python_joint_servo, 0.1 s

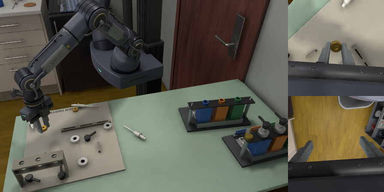R joints 20 -22 18 115 -13 85 -2, 251 -279 305, 0 0 -100, 0 100 0, 110. L joints 18 41 -3 74 -19 59 114, 534 410 77, 1 0 -100, -81 -59 -1, 25. Torso joints 533. Base. Camera 511 1196 775, -37 -69 -62, -88 47 1
right.servo_j([0.354, -0.391, 0.316, 2.005, -0.231, 1.492, -0.043])
right.gripper.move(0.110)
left.servo_j([0.321, 0.708, -0.060, 1.300, -0.336, 1.024, 1.994])
left.gripper.move(0.025)
torso.move(0.533)
base.move(0.000, 0.000, 0.000)

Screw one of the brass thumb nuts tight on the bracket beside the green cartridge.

left.servo_j([0.352, 0.566, -0.099, 1.470, -0.320, 0.975, 2.026])
left.gripper.move(0.020)
